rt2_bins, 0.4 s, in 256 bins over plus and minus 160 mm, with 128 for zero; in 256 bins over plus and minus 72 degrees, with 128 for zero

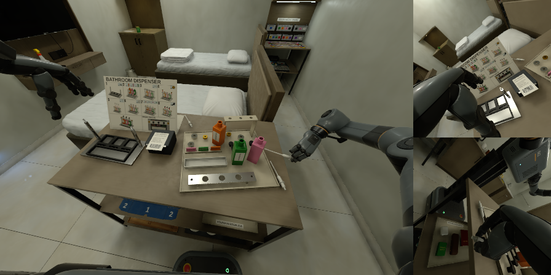R 532 -390 43, 9 32 -94, -76 63 14, 1, tips 17 33 123, 24 56 125, 6 45 64, -14 43 57. L 461 394 364, 0 0 -100, -100 0 0, 96, tips 17 13 122, 29 -106 123, 6 -107 125, -18 -107 121. Base. Head 2 45. Camera 131 3 570, 70 2 -71, 4 -100 0

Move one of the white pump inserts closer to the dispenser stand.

0 92 116 150 128 128 128 255 128 128 128 128 128 128 128 128 128 128 128 128 128 128 128 128 128 128 0 128 128 128 128 128 128 128 128 128 128 128 128 128 128 128 128 128
